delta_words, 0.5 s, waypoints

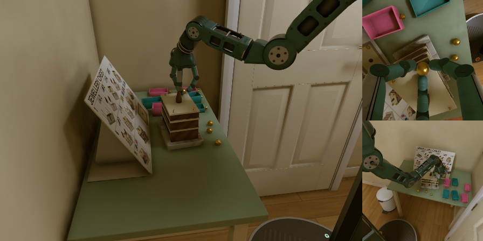R 3 379 915, 0 100 0, 71 0 -70, 26, tips 0 -22 152, 19 11 152, -19 11 152. Base. Camera 1331, 0 49 87, 100 1 0

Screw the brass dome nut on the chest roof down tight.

R right 1 down 1 tipaway 0 close 10t500506499i496498499m504497499 B500500500
